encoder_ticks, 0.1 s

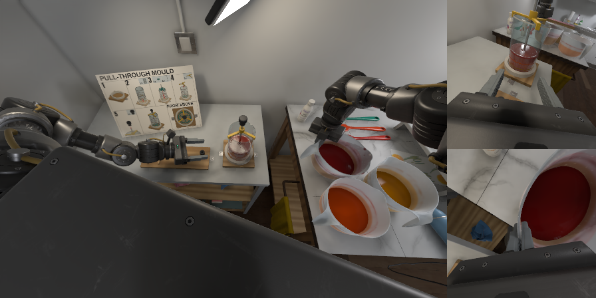R joints 90 8 -128 57 -66 18 -19, 622 -223 100, -6 -13 -99, -32 -94 14, 4. L joints 45 67 -110 116 27 5 -134, 412 232 115, 56 -77 -31, -81 -58 0, 70. Torso joints 883. Base. Head 21 59. Camera 115 24 703, 48 19 -86, 36 -93 0
3070,2137,592,2691,1302,2254,1827,4,2562,2812,797,3368,2358,2109,528,70,883,0,0,2048,2290,2720

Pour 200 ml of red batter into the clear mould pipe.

3055,2117,581,2664,1294,2255,1823,0,2559,2812,796,3366,2361,2112,527,70,884,0,0,2048,2291,2718
